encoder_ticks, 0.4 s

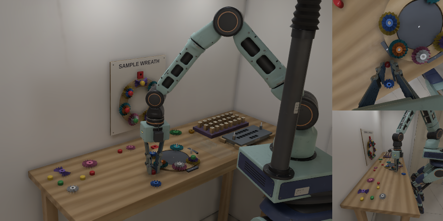R joints -50 40 7 107 -8 34 62, 294 397 805, -1 0 -100, 2 -100 0, 18. Torso joints 329. Base. Camera -856 788 1490, 88 -33 -35, -33 -94 5
1474,2503,2130,3264,1958,2433,2749,18,329,0,0,2048

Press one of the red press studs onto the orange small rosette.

1476,2485,2133,3266,1961,2448,2747,0,329,0,0,2048
